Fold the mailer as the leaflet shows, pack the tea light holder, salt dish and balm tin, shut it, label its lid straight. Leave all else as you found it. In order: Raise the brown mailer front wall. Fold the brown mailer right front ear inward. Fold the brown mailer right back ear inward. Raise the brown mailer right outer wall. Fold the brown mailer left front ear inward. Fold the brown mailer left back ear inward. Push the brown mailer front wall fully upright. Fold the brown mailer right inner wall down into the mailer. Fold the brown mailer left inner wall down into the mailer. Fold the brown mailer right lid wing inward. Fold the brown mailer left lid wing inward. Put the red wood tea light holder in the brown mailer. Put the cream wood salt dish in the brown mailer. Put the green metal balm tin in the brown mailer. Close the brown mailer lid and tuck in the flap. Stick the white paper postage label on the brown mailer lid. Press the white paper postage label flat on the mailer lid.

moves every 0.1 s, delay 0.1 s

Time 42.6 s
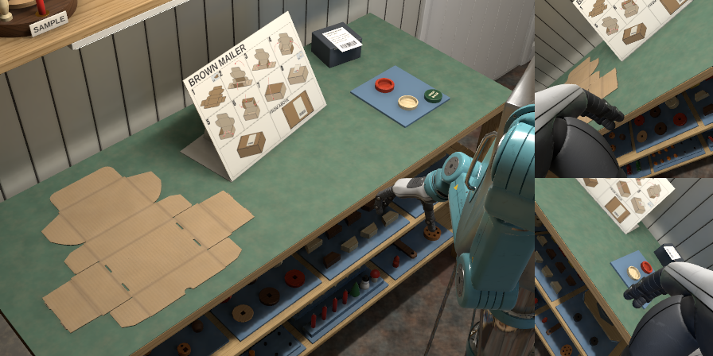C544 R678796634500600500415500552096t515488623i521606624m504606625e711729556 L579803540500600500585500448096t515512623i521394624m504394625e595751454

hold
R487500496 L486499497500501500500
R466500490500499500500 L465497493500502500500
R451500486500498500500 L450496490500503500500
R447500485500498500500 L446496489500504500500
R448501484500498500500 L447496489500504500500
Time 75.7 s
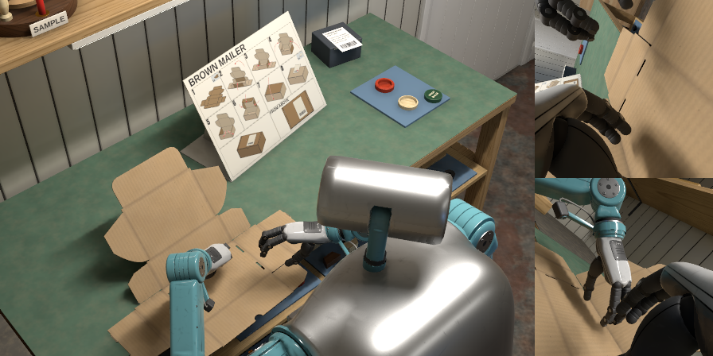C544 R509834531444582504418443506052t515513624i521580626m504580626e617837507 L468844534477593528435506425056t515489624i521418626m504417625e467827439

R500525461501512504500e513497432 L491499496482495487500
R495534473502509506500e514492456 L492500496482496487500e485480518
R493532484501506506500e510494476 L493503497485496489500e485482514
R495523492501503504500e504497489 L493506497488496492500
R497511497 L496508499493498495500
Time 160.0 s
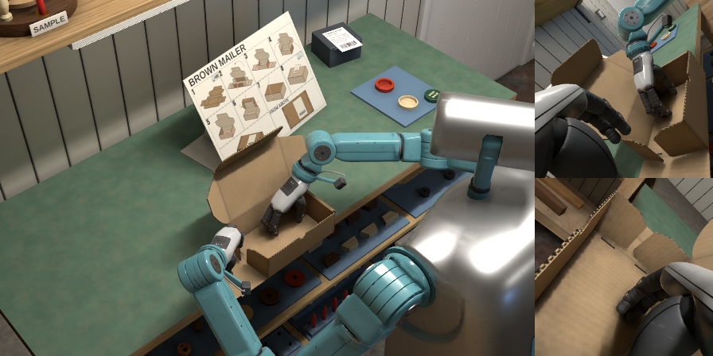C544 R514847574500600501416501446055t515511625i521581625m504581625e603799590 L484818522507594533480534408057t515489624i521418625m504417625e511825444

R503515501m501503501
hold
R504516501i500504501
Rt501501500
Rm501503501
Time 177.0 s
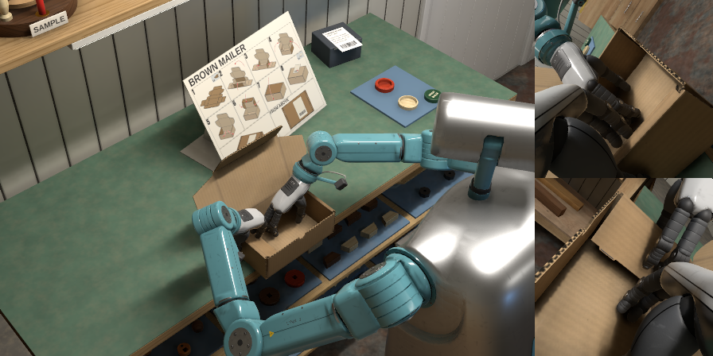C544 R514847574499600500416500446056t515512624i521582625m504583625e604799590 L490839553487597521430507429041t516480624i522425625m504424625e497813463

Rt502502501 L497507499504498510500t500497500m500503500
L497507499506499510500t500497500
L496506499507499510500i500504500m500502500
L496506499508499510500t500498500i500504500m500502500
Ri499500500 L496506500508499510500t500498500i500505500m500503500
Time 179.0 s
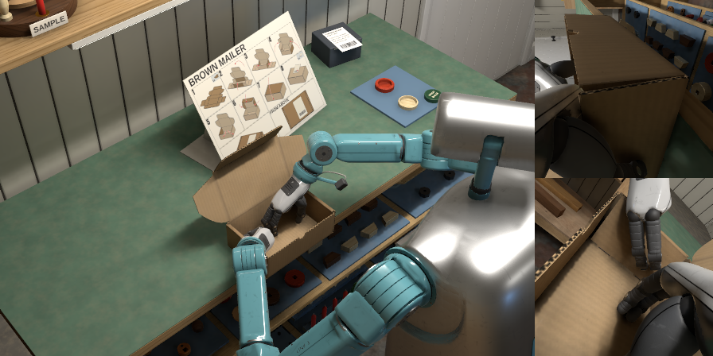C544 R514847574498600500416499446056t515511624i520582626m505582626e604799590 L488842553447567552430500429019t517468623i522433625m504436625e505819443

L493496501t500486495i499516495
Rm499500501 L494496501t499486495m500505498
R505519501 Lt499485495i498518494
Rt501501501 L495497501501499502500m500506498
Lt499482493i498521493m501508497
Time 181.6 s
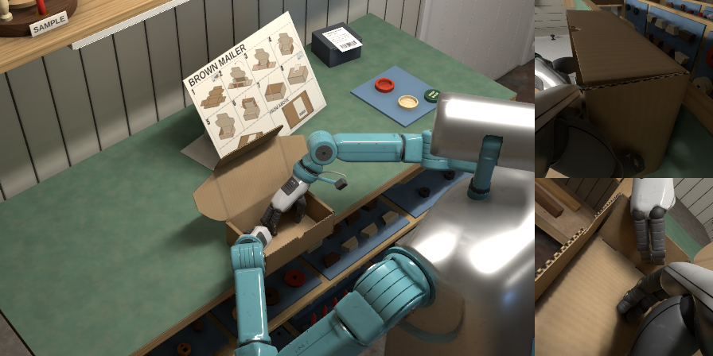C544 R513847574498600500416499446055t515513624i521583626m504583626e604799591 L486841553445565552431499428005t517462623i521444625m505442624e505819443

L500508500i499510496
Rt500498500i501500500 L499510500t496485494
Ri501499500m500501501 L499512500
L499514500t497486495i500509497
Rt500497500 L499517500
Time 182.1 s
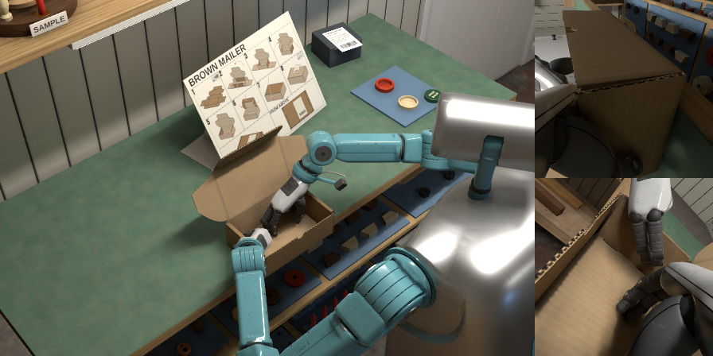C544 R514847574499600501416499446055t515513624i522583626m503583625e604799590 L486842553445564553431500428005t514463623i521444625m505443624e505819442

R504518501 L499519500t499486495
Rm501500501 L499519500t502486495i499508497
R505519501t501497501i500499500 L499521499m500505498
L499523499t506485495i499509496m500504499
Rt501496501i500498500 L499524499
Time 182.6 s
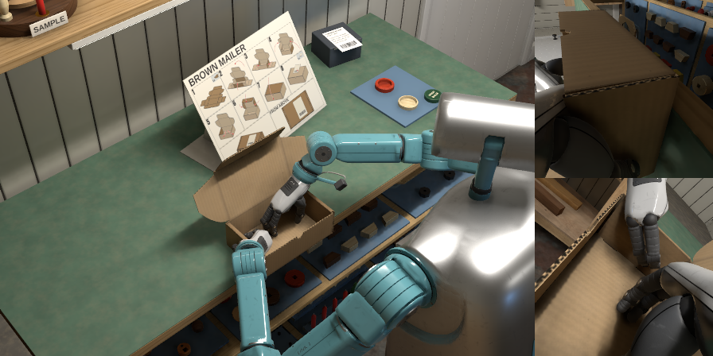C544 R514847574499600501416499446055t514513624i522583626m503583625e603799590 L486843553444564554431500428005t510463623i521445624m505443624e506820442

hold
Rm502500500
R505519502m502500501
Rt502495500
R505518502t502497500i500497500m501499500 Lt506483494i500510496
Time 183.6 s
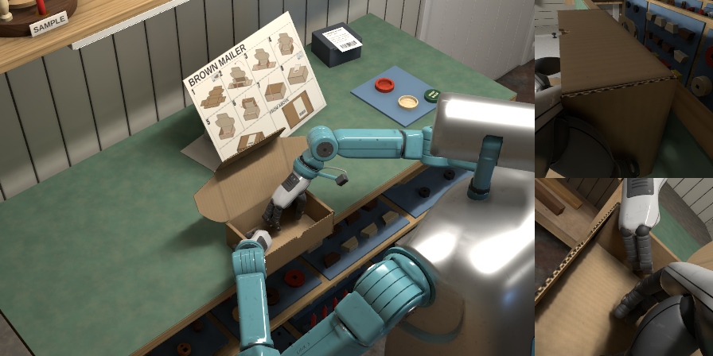C544 R514842574500600502416501446044t515516625i521574625m504577625e604797592 L486844554445564553431501427004t510463623i520446624m505444624e506820443

R510492527500500498500t500504500 L509508524m500508496
R514490533t500508498i500494499m500497499 L512508529
R515490534499501498500t500501500i500499500m500499500 L512508530
R514490534t499500500i500501500 L512508529499501500500
R513491534t500498501 L512508529
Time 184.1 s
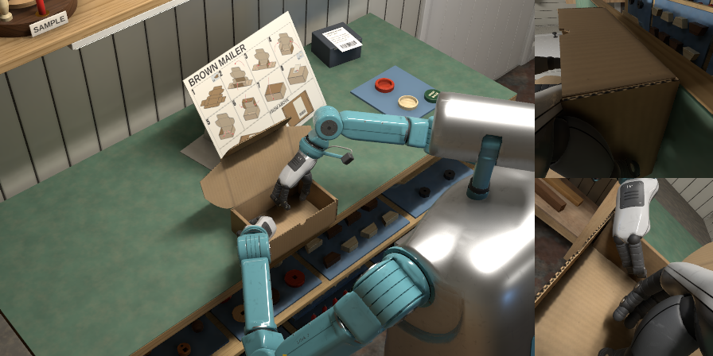C544 R520836589502600502415503447034t515522624i521570625m505572625e609793597 L490844567445564553431501428004t510464623i519446624m504444624e508824458

R513490533 L512508530
R513490533 L512508530
R513490533 L512508530
R513491533500501500500 L512508529
R513490527499503502500e512492509 L510508523499501500500
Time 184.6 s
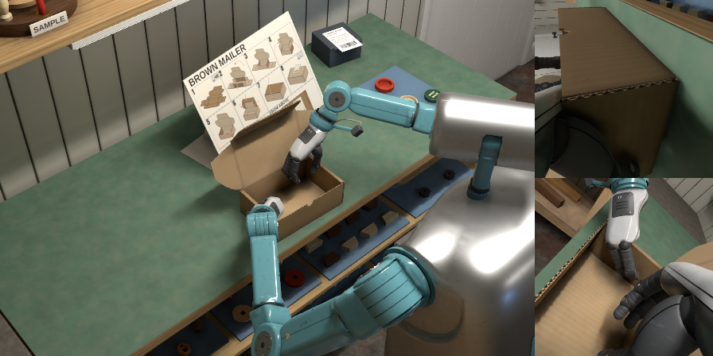C544 R527831607502600501415503447036t515521625i521572625m505572625e612788601 L495844584446564554430501428004t510464623i519446624m504444624e511824474

R514490520496506505500e522498510 L507508515
R516490513494509509500 L505508507
R517491509493511511500
R518492508491512511500
R518493509490513510500
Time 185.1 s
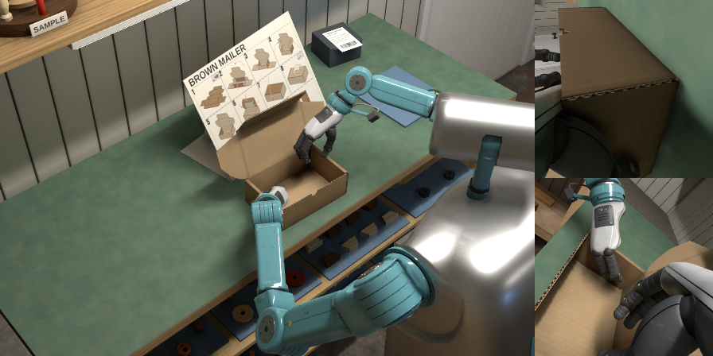C544 R534825615488599493409487460036t515521625i521572625m505572625e628792606 L496844590446564554430501429004t510464623i519446624m504444624e512824478

R519495511490513510500
R520497513489512509500
R521498514489512509500
R521498513489513509500
R521498513489512509500
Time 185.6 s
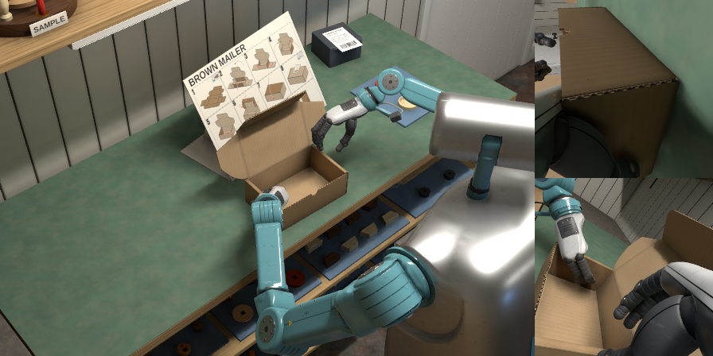C544 R544822621469593479407466487036t515521625i521572625m505572625e645798606 L496844590446564554430501429004t510464623i519446624m504444624e512824478

R520498513489512508500
R513499509492508506500
hold
R500501501
hold
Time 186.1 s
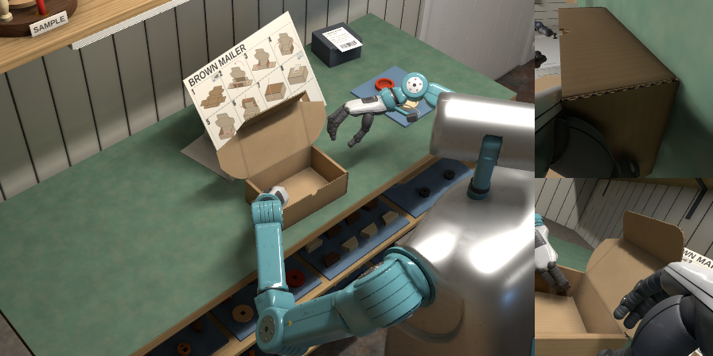C544 R550821625456586473410456505036t515521625i521572625m505572625e653801604 L496844590446564554430501429004t510464623i519446624m504444624e512824478

hold
R500501500
Lt507473488
R501501499
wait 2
R500500500
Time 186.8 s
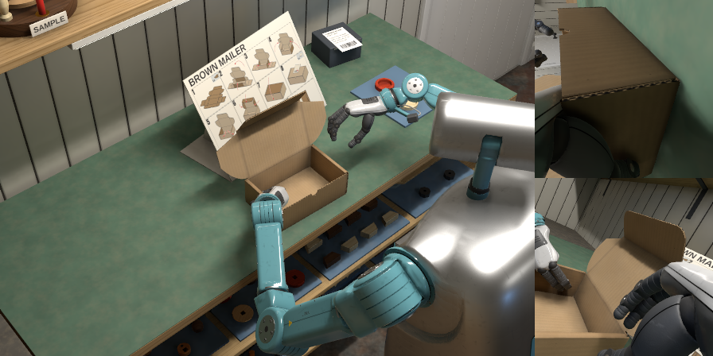C544 R551821625456586473410456505036t515521625i521572625m505572625e653801604 L496844590446564554430501429004t510464623i519446624m504444624e512824478

hold
L502508498
R501501499 L502508497 B501500500
R502501497 L503508496 B503499500
R502500496 L504508494 B504499500
R502500495 L505508492 B506498500
R503500493 L505508491 B508498500
R504501492 L506508489e506507490 B509497500
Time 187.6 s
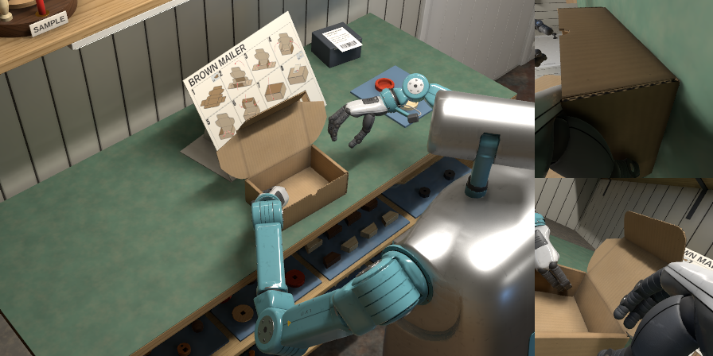C544 R551821625456586473410456505036t515521625i521572625m505572625e655801606 L497844590446564554430501429004t510464623i519446624m504444624e511825479

R505501491 L506508488 B510497500
R505500489 L507508487 B511497500
R505501487 L508508486 B513497500
R506501487 L508508485 B514496501
R507500487e514496499 L508508484 B514496501
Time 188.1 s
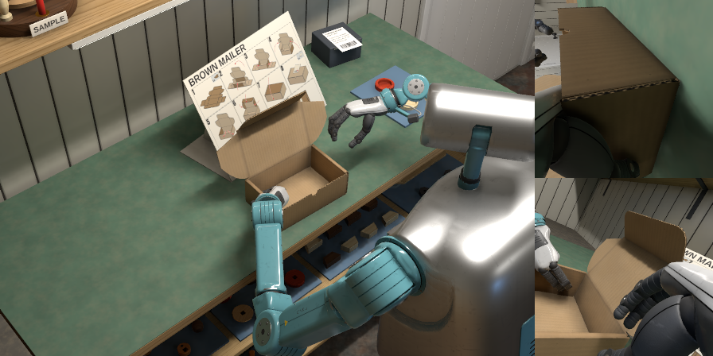C544 R551821625456586473410456505036t515521625i521572625m505572625e658801611 L497844590446564554430501429004t510464623i519446624m504444624e509827479

R507500486 L508508483 B514496500
R507500485 L508508482 B515495500
R507501484 L509508482 B516495500
R507501485 L510508483 B516496500
R506500485 L509508483 B515496500
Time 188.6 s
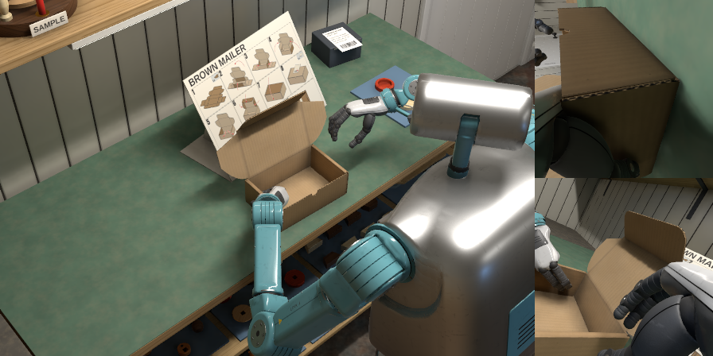C544 R551821625456586473410456505036t515521625i521572625m505572625e661800618 L497844590446564554430501429004t510464623i519446624m504444624e507829479

R507500485 L508508483 B515496500
R507500486500501500500 L509508483 B515495500
R506501486 L508508484 B514496500
R506501487 L508508485 B513496500
R506500488 L508508486 B512496500
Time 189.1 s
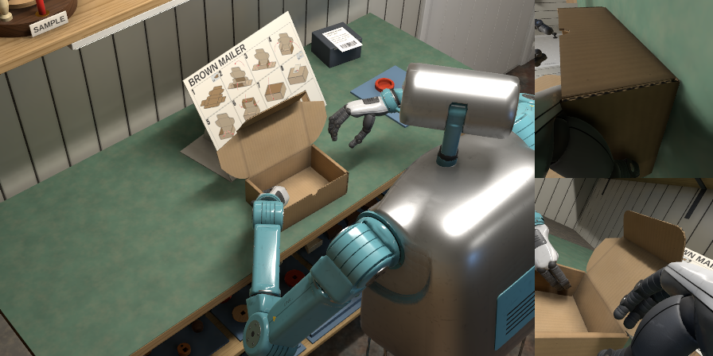C544 R551821625456586473410456506036t515521625i521572625m505572625e663798624 L497844590446564554430501429004t510464623i519446624m504444624e504830479

R505500489 L507508487 B511497501
R504500491 L507508488 B510497500
R503500492 L506508489 B509498500
R504500493 L506508491 B507498500
R503500494 L505508492 B505498500
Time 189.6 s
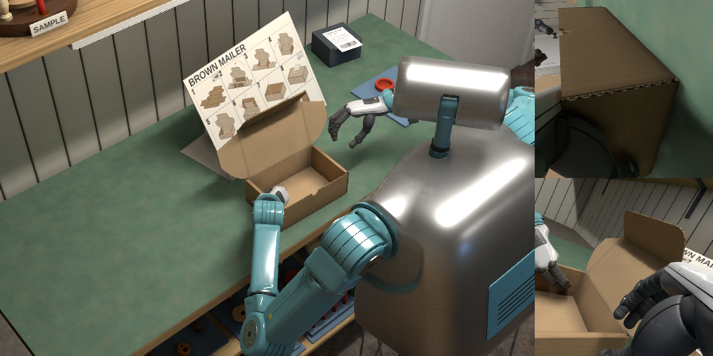C544 R551821625456586473410456506036t515521625i521572625m505572625e664796628 L497844590446564554430501429004t510464623i519446624m504444624e503830479

R502500496 L504508493 B504499500
hold
hold
hold
R500500500
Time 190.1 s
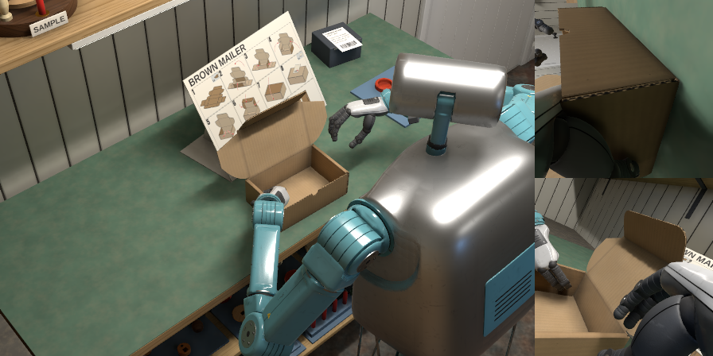C544 R551821625456586473410456506036t515521625i521572625m505572625e664796629 L497844590446564554430501429004t510463623i519446624m504444624e503830479

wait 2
L500500500500500500500
L500502500
L500506500t506474489
L501510499
L501511499
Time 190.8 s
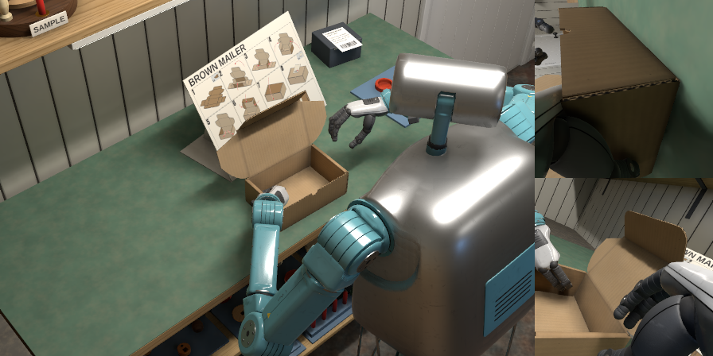C544 R551821624456586473410456506036t515521625i521572625m505572625e664796629 L497844590446564555430502429004t510464623i519446624m504444624e503830479

L501513499
L501514499
Lt509474489
hold
hold
R503498508494505500500
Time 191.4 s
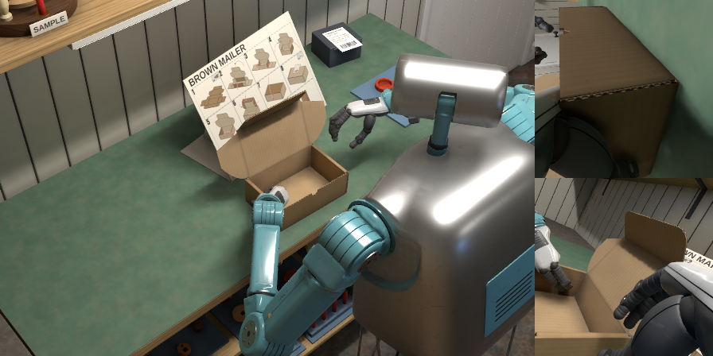C544 R551821624456586473410456506036t515521625i521572625m505572625e664796629 L497844590446564554430502428004t509464623i519446624m504444624e503830480

R506496515487509500500 L500514499
R508496519484511500500
R508496519484512501500
R508496518485512501500
R508496518485511501500
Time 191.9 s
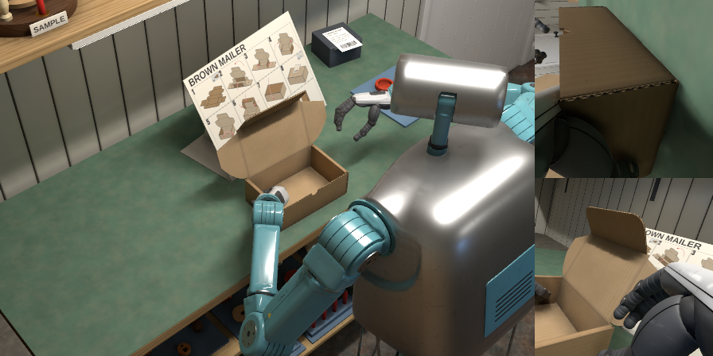C544 R555818632449577461414461534036t515521625i521572625m505572625e670793627 L497844590446564554430502428004t509464623i519446624m504444624e503830480

R507497518484511500500
R506497519484511500500
R502498518485510499500
R497501518485509498500
R489503518483506496500
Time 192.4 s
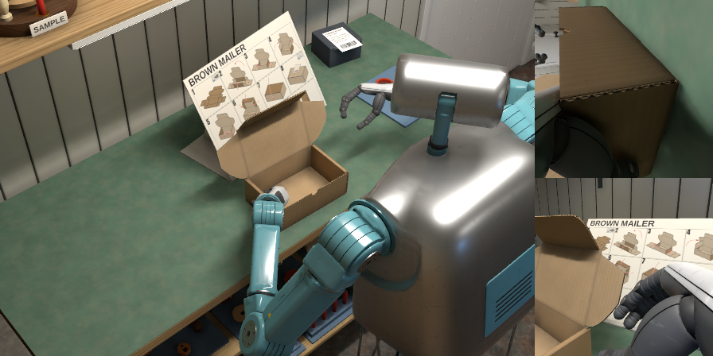C544 R557816641442565451423475559036t515521625i521572625m505572625e671791627 L497844590446564554430502428004t509464623i519446624m504444624e503830480

R483506519482503494500
R479507520483502493500
R477508519483502492500
R476509519483502492500
R475510519483502493500
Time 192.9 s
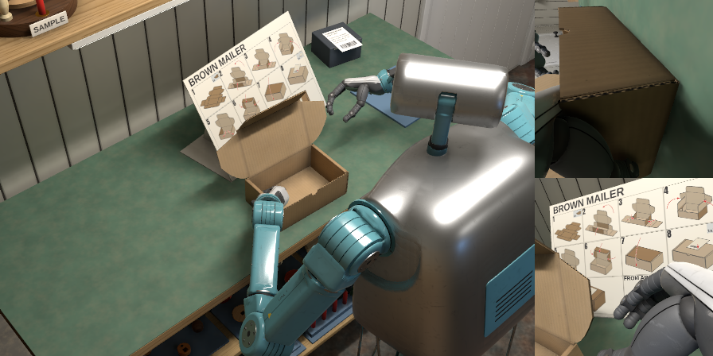C544 R546819650448553434424506565036t515521625i521572625m505572625e653798632 L497844590446564554430502428004t509464623i519446624m504444624e503830480

R475510519483502493500
R475509517483502493500
R474508506486502494500
R473507494490501495500
R480504481e492499501
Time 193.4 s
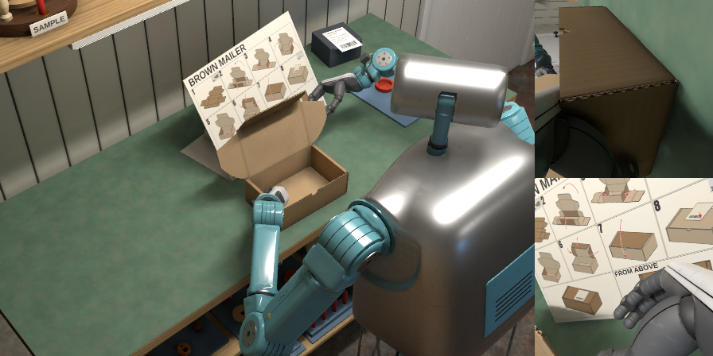C544 R533823654451539422428532561036t515521625i521572625m505572625e634800635 L497844590446564554430502428004t509464623i519446624m504444624e503830480

R489501472499501499500
R502498469
R511496471
R510497470
R503498469
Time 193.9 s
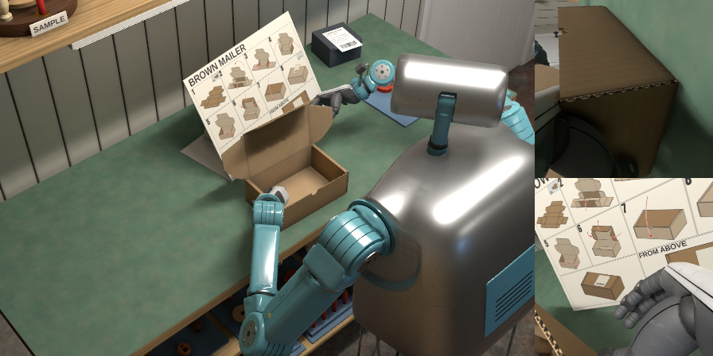C544 R534822639451539422429533562033t515524624i521572625m505572625e643799634 L497844590446564555430502429004t509464623i519446624m504444624e503830479

R489498472
R479497479t501495500 L501514499
R482497488
Rt502496500
Rt502498500
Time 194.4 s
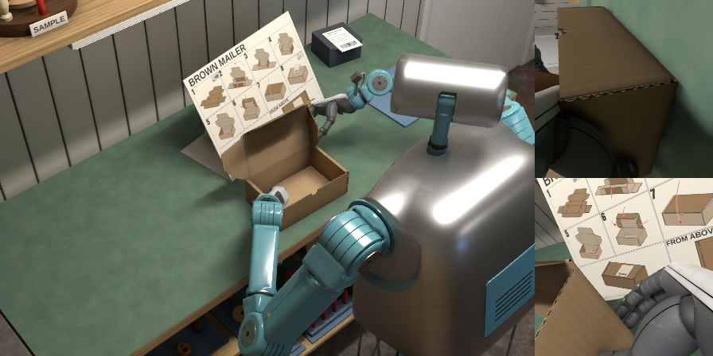C544 R529820629451539422429533561037t514520624i521572625m505572625e641800634 L497844590447564555430502429004t509464623i519446624m504444624e502830479

hold
hold
R492500499t501504500i500495500m500495500
R487499497t501505500
R485499496t501500500i500495500m500495500
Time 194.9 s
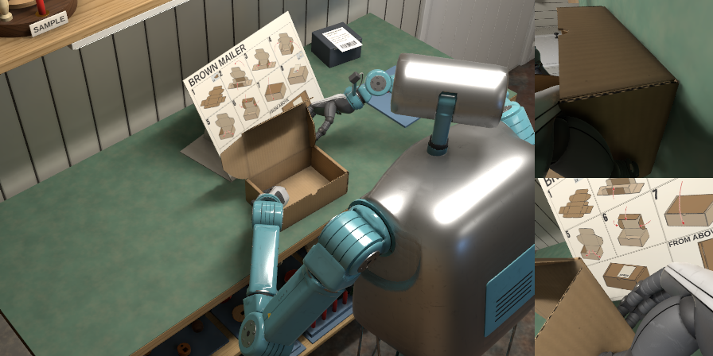C544 R527820629451539422428533561032t514521624i521569625m505569625e638800634 L497844590447564555430502429004t509464623i519446624m504444624e503830479

R486500496i500495500m500495500
R487501498i500495500m500495500
R488502499i500495500m500495500
R492502500i500495500m500495500
Ri500495500m500495500
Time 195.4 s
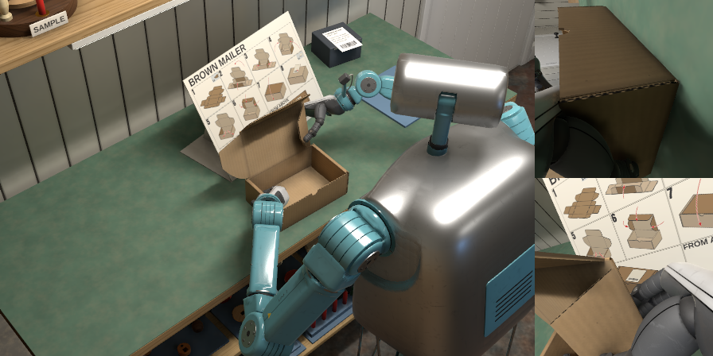C544 R521820627451539422428533561028t514518624i521561625m505561625e633801634 L497844590446564555430502429004t509464623i519446624m504444624e503830479

Ri500495500m500495500
Rt501502500i500498500m499500500
Rt502513498i499494497m500497498
Rt503524495i499488495m500494497
Rt503530492i499483493m500491496
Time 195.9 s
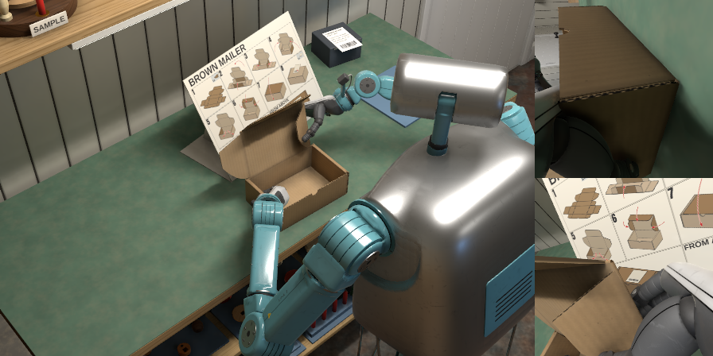C544 R521820627451539422429533562015t515527623i521556624m504557625e633801634 L497844590446564555430502429004t509464623i519446624m504444624e503830479

Rt502521494i499485493m500491496
Rt501516495i499484493m501489496
R500500501t501514496i499485494m501490496
Rt501517494i500484494
hold
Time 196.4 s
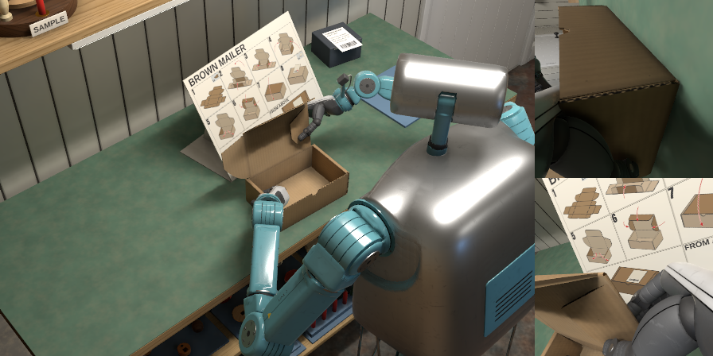C544 R521820627451539422429533562004t515532623i519551624m505552624e633801634 L497844590447564555430502429004t509464623i519446624m504444624e503830479

Rt502522492i500483493m500489496
Rt501516495i500487495m500491497
Rt501515496i499489496
Rt501518494i498488495m501491496
Rt501517495i497491496m501492496
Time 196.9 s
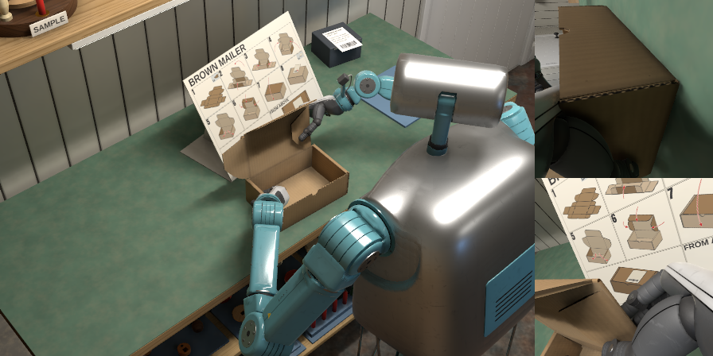C544 R521820627451539422429533562004t514531624i522549625m504551625e633801634 L497844590447564555430502429004t509464623i519446624m504444624e503830479

Rt501518494i497490495
Rt501517494i497491495
hold
Rt501517495
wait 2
Rt501509498i499495498m500496498
Rt500500499i499500500m500499500
Rt500499500i500501500m500501500
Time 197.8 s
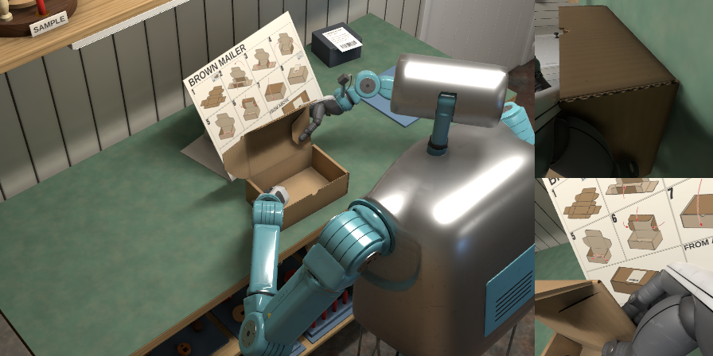C544 R521820627451539422429533562006t514530624i521550624m505552625e633801634 L497844590447564555430502429004t509464623i519446624m504444624e503830479

Rt500499500i501501500m500502500
Rt500499500i501502500m500502500
Rt500498500i500503500m500503500
Rt501493500i500512500m500513500
Rt501487500i500520500m500520499
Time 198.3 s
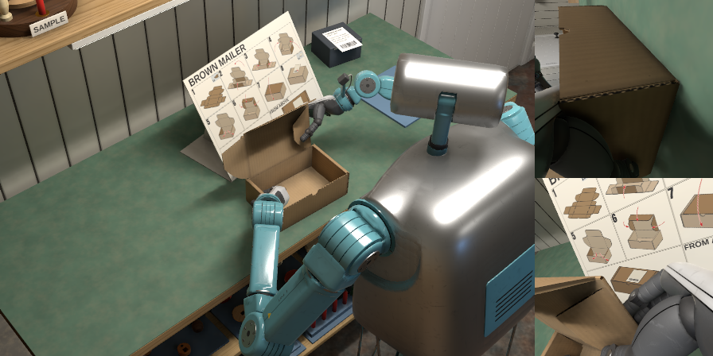C544 R521820627451539422429533562017t514525624i521555625m505558625e633801634 L497844590447564555430502429004t509464623i519446624m504444624e503830479

Rt502487500i499522500m500515500
Rt502491499i500511500
Rt502495500i500502501
Rt501499500
Rt501501500
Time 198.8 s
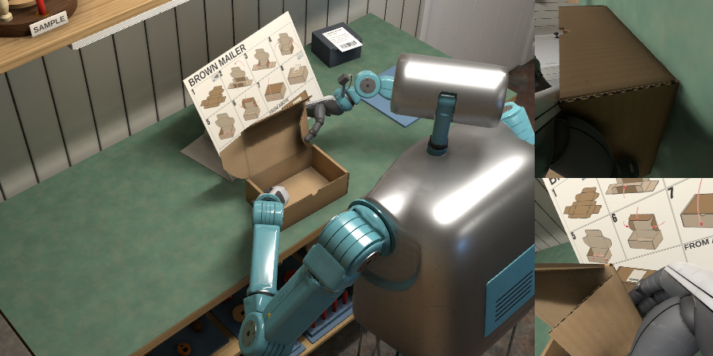C544 R521820627451539422429533562048t515510624i521573626m505573625e633801634 L497844590447564555430502429004t509464623i519446624m504444624e503830479

Rt501503500
Rt501504501
Rt501505501
Rt500505501
Rt500505500
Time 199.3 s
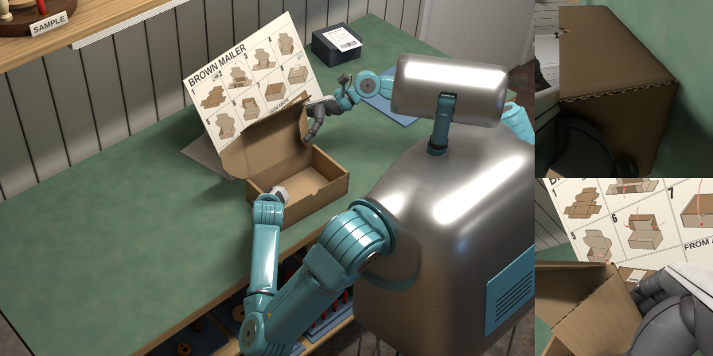C544 R521820627451539422429533561043t516514625i521573626m505573625e633801634 L497844590447564555430502429004t509464623i519446624m504444624e503830479

hold
hold
Rt499503500
hold
R500501502
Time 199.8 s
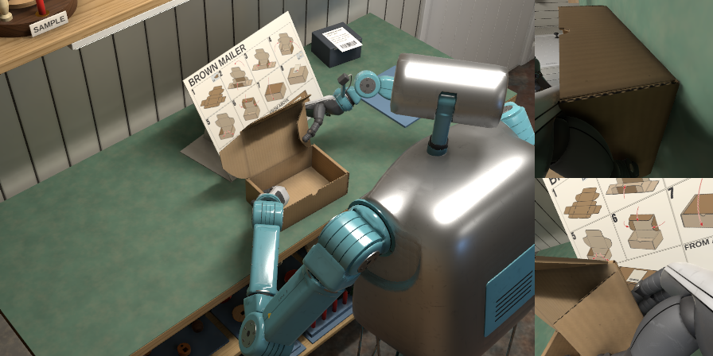C544 R521820627451539422429533562041t516517625i521573626m505573625e633801634 L497844590447564555430502429004t509464623i519446624m504444624e503830480

R503501504t499502499
R507501507
R512501510
R517500513500499500500
R521499516
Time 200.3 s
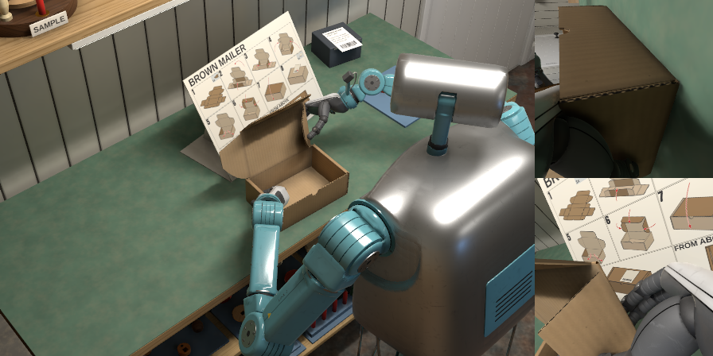C544 R526820631451539422428533561039t515518624i521573626m505573625e637800634 L497844590447564555430502429004t509464623i519446624m504444624e503830480

R524498518t500499501e519492501
R525498520t500500501
R520498516t500501500
R510500508t500503500
Rt500503500
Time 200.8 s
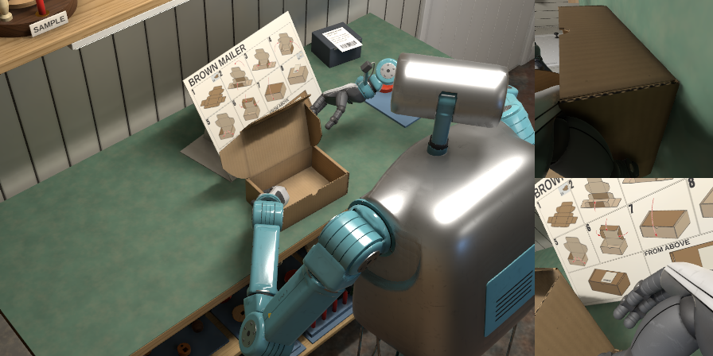C544 R537819639451539422428533561038t515519624i521573626m505573625e645798635 L497844590447564555430502429004t509464623i519446624m504444624e503830479

hold
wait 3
R498500501
hold
hold
hold
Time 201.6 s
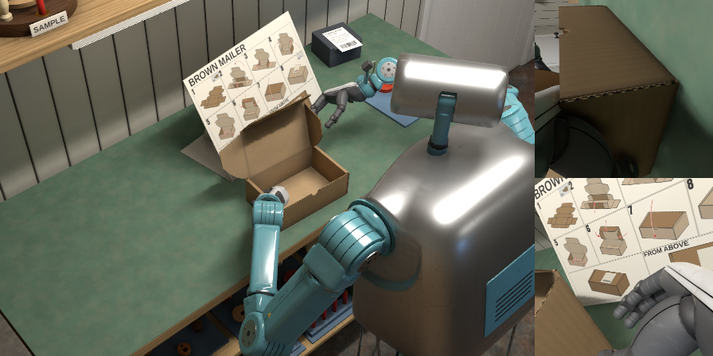C544 R537818639452539422428533561036t515521625i521573626m505573625e645798635 L497844590447564555430502429004t509464623i519446624m504444624e503830479

R504500494507499501500 Lt504486496i501508497m500504499
R509500486515497502500 Lt500499500i500501500m500501500
R512499482518497502500 Lt500501500i500499500m500499500
R512499481518497502500 Lt501501500i499498500m500498500
R512499481518496503500 Lt501501500i499498500m500498500
